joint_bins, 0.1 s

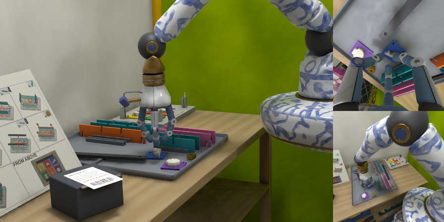R joints -52 44 -15 94 15 45 96, 432 328 860, -1 0 -100, 41 -91 -1, 25, tips 0 -22 147, 17 10 146, -17 10 146. Torso joints 538. Base. Camera -255 1605 1286, 44 -87 -24, -89 -45 -4

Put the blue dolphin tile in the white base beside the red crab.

129 131 129 128 129 125 127 48 128 128 128 128 128 128 128 128 128 128 128 128 128
